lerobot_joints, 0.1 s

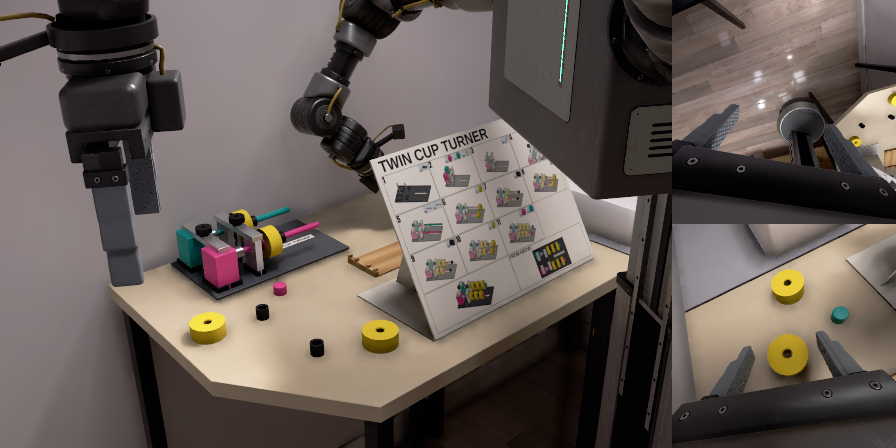R joints 65 65 -122 90 -80 -2 102, 158 -591 55, -68 -20 -71, -28 96 0, 80. L joints 131 32 -129 89 -75 34 140, 560 333 439, 0 0 -100, 0 -100 0, 110. Torso joints 854. Camera 466 846 668, -9 -90 -42, -99 12 -4
{"right_j1.pos": 65.5, "right_j2.pos": 65.0, "right_j3.pos": -122.1, "right_j4.pos": 89.8, "right_j5.pos": -80.1, "right_j6.pos": -2.3, "right_j7.pos": 101.9, "right_grip.pos": 73, "left_j1.pos": 130.6, "left_j2.pos": 31.5, "left_j3.pos": -129.5, "left_j4.pos": 88.7, "left_j5.pos": -75.5, "left_j6.pos": 34.0, "left_j7.pos": 139.6, "left_grip.pos": 100, "t1.pos": 854.3}

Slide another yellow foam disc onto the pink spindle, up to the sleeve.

{"right_j1.pos": 64.5, "right_j2.pos": 64.2, "right_j3.pos": -122.1, "right_j4.pos": 88.5, "right_j5.pos": -79.2, "right_j6.pos": -2.2, "right_j7.pos": 101.5, "right_grip.pos": 73, "left_j1.pos": 130.6, "left_j2.pos": 31.5, "left_j3.pos": -129.5, "left_j4.pos": 88.7, "left_j5.pos": -75.5, "left_j6.pos": 34.0, "left_j7.pos": 139.5, "left_grip.pos": 100, "t1.pos": 854.2}
